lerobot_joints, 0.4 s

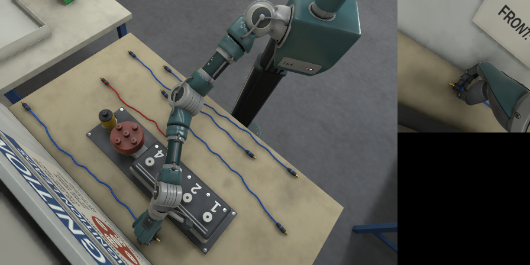R joints 47 31 -38 53 23 -51 47, 722 -341 16, 9 5 -99, 87 -49 5, 11, tips 15 32 125, 25 57 125, 7 58 125, -10 40 59, -21 39 54. Torso joints 735. Base. Camera 727 -279 930, -43 2 -90, -21 97 12
{"j1.pos": 46.6, "j2.pos": 31.3, "j3.pos": -38.3, "j4.pos": 52.8, "j5.pos": 23.2, "j6.pos": -51.3, "j7.pos": 46.5, "grip.pos": 11, "thumb_x.pos": 15.1, "thumb_y.pos": 31.7, "thumb_z.pos": 124.9, "index_x.pos": 24.9, "index_y.pos": 56.7, "index_z.pos": 125.1, "middle_x.pos": 6.7, "middle_y.pos": 58.1, "middle_z.pos": 125.3, "ring_x.pos": -9.5, "ring_y.pos": 39.7, "ring_z.pos": 59.3, "little_x.pos": -21.0, "little_y.pos": 39.3, "little_z.pos": 53.6, "t1.pos": 734.6, "forward.pos": 0.0, "left.pos": 0.0, "turn_left.pos": 0.0}

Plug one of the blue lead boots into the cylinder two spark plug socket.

{"j1.pos": 46.3, "j2.pos": 31.6, "j3.pos": -38.3, "j4.pos": 53.5, "j5.pos": 23.1, "j6.pos": -51.7, "j7.pos": 46.8, "grip.pos": 0, "thumb_x.pos": 18.7, "thumb_y.pos": 62.9, "thumb_z.pos": 111.3, "index_x.pos": 21.4, "index_y.pos": 43.1, "index_z.pos": 119.3, "middle_x.pos": 5.5, "middle_y.pos": 44.6, "middle_z.pos": 118.5, "ring_x.pos": -10.5, "ring_y.pos": 41.5, "ring_z.pos": 56.9, "little_x.pos": -21.1, "little_y.pos": 40.6, "little_z.pos": 51.6, "t1.pos": 734.4, "forward.pos": -0.1, "left.pos": 0.1, "turn_left.pos": 0.0}
